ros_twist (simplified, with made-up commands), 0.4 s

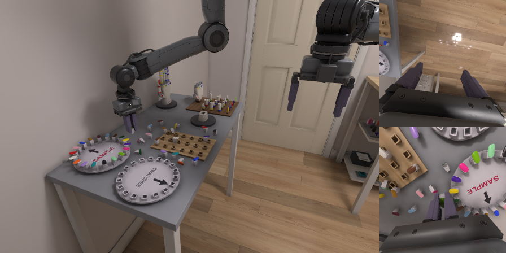R 198 -499 84, 0 0 -100, 93 -36 0, 13. L 202 100 264, 0 0 -100, 0 100 0, 94. Base. Camera 772 13 477, -81 -36 -47, -40 92 -2

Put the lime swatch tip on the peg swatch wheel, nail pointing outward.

right_twist: {linear: {x: 0.263, y: 0.145, z: -0.010}, angular: {x: -0.01, y: -0.01, z: 0.56}}
right_gripper: {position: 0.000}
left_twist: {linear: {x: 0.000, y: 0.000, z: 0.000}, angular: {x: 0.00, y: 0.00, z: 0.00}}
left_gripper: {position: 0.094}
cmd_vel: {linear: {x: 0.000, y: 0.000}, angular: {z: 0.000}}
